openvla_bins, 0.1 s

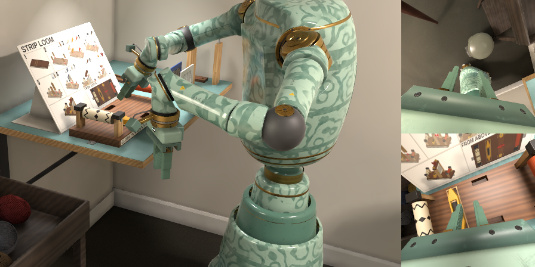R -254 -128 1821, -56 66 50, 46 -26 85, 25. L -94 85 1318, -8 91 41, -40 -40 82, 43. Base. Camera 741, 7 -91 -40

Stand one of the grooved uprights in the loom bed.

136 117 141 119 139 131 66 128 128 128 128 128 128 99 128 128 128
